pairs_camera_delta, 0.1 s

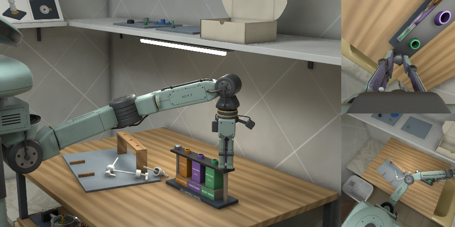R 177 153 1650, 0 97 25, 15 -24 96, 24. Base. Camera 704, 0 -97 -24

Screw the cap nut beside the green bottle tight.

position x=+0 y=+1 z=+0 rotation rx=+0.0 ry=-16.7 rz=-4.2 grip=+10
